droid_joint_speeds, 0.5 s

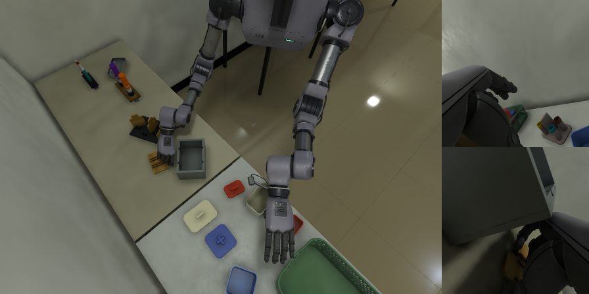R joints 2 17 94 19 -49 -39, 533 -392 5, 28 -35 -89, 85 52 7, 29, tips 15 16 108, 24 77 110, 5 44 74, -11 40 66, -27 38 59. L joints 50 -7 62 156 43 -163, 816 116 269, 55 11 -83, -82 -12 -56, 96, tips 15 12 123, 26 -105 124, 5 -106 125, -16 -106 122, -40 -102 103. Torso joints 439. Base. Camera 923 6 996, -46 -14 -88, -26 97 -1

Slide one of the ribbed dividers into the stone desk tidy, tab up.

[0.00, -0.01, -0.02, 0.00, 0.02, -0.01, 0.76, 0.000, 0.009, -0.002, -0.002, -0.011, -0.001, 0.000, 0.000, 0.000, 0.000, 0.000, 0.000, 0.000, 0.000, 0.000, 0.00, 0.00, 0.01, 0.00, 0.00, 0.00, 0.00, 0.000, 0.000, 0.000, 0.000, 0.000, 0.000, 0.000, 0.000, 0.000, 0.000, 0.000, 0.000, 0.000, 0.000, 0.000, 0.000, 0.000, 0.000, 0.000]
